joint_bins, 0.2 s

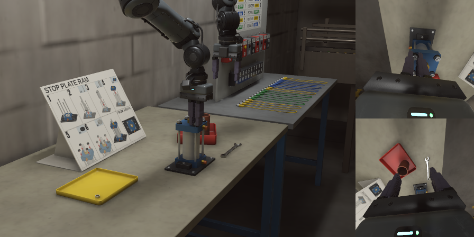R joints 82 63 -124 122 -56 -23 52, 303 -311 254, 0 0 -100, -100 0 0, 76. L joints 60 13 -111 98 -66 -33 77, 274 29 165, -1 0 -100, 99 -11 -1, 12. Torso joints 712. Base. Camera -312 1335 564, 43 -86 -26, -89 -45 1

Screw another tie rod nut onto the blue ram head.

128 128 128 128 128 128 128 205 139 122 113 130 138 136 47 22 128 128 128 128
